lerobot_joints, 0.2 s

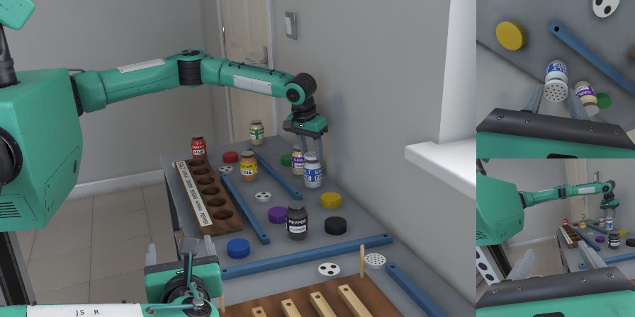R joints 93 80 -114 103 0 77 -111, 450 -321 201, -16 99 -1, 99 16 -1, 84. L joints 93 33 -99 69 83 -81 80, 760 281 107, 15 14 -98, -68 73 0, 45. Torso joints 542. Base. Camera 585 -1003 639, -3 92 -38, 100 0 -9
{"right_j1.pos": 92.7, "right_j2.pos": 80.5, "right_j3.pos": -113.7, "right_j4.pos": 102.7, "right_j5.pos": -0.1, "right_j6.pos": 77.2, "right_j7.pos": -110.9, "right_grip.pos": 76, "left_j1.pos": 92.6, "left_j2.pos": 33.1, "left_j3.pos": -99.3, "left_j4.pos": 69.2, "left_j5.pos": 83.2, "left_j6.pos": -81.2, "left_j7.pos": 80.4, "left_grip.pos": 41, "t1.pos": 542.0, "forward.pos": 0.0, "left.pos": 0.0, "turn_left.pos": 0.0}

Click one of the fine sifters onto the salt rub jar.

{"right_j1.pos": 92.7, "right_j2.pos": 80.5, "right_j3.pos": -113.7, "right_j4.pos": 102.7, "right_j5.pos": -0.1, "right_j6.pos": 77.2, "right_j7.pos": -110.9, "right_grip.pos": 76, "left_j1.pos": 91.9, "left_j2.pos": 33.0, "left_j3.pos": -99.4, "left_j4.pos": 69.2, "left_j5.pos": 82.8, "left_j6.pos": -80.6, "left_j7.pos": 80.6, "left_grip.pos": 32, "t1.pos": 542.0, "forward.pos": 0.0, "left.pos": -0.1, "turn_left.pos": 0.0}
